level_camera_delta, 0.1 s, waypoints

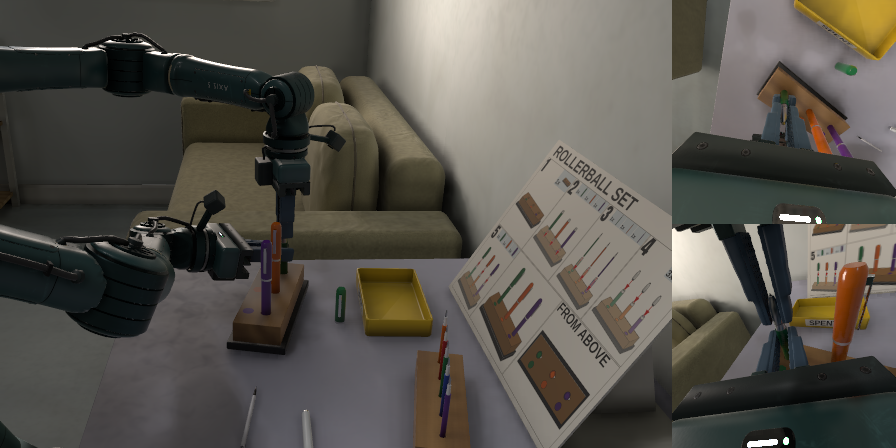R -63 467 984, 88 19 43, 44 -1 -90, 13. L -61 426 985, 0 100 0, 30 0 -95, 11. Base. Camera 548, 2 39 92, 100 -5 0

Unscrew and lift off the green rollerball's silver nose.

R500500500500500501488 L500500500500418500489 B499501500
